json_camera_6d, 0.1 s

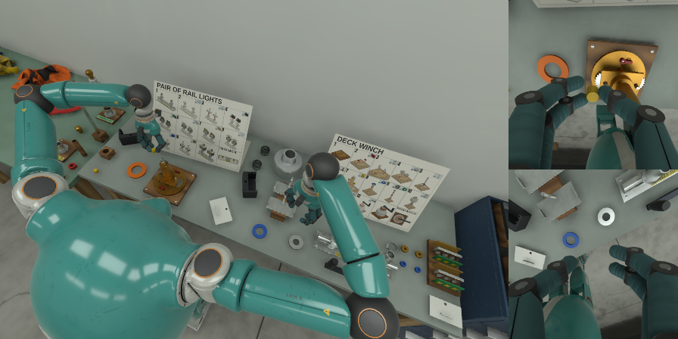R 135 125 768, -8 55 83, 68 64 -36, 38, tips 0 -28 146, 12 27 147, -12 26 146. L -382 -83 970, -11 62 78, 94 33 -13, 13, tips 0 14 146, 12 -19 147, -12 -13 147. Base. Camera 954, 9 -55 -83
{"right": {"position": [0.135, 0.125, 0.768], "rotation": [0.728, -0.535, 0.427, 0.680, 0.641, -0.356], "gripper": 0.038, "thumb": [0.000, -0.028, 0.146], "index": [0.012, 0.027, 0.147], "middle": [-0.012, 0.026, 0.146]}, "left": {"position": [-0.382, -0.083, 0.970], "rotation": [0.333, -0.716, 0.613, 0.937, 0.325, -0.130], "gripper": 0.013, "thumb": [0.000, 0.014, 0.146], "index": [0.012, -0.019, 0.147], "middle": [-0.012, -0.013, 0.147]}, "base": [0.000, 0.000, 0.000]}

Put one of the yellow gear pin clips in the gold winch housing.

{"right": {"position": [0.135, 0.125, 0.767], "rotation": [0.728, -0.535, 0.427, 0.680, 0.641, -0.355], "gripper": 0.038, "thumb": [0.000, -0.029, 0.145], "index": [0.012, 0.027, 0.147], "middle": [-0.012, 0.026, 0.146]}, "left": {"position": [-0.358, -0.084, 0.963], "rotation": [0.619, -0.567, 0.544, 0.775, 0.556, -0.301], "gripper": 0.011, "thumb": [0.000, 0.013, 0.146], "index": [0.012, -0.019, 0.147], "middle": [-0.012, -0.011, 0.146]}, "base": [0.000, 0.000, 0.000]}
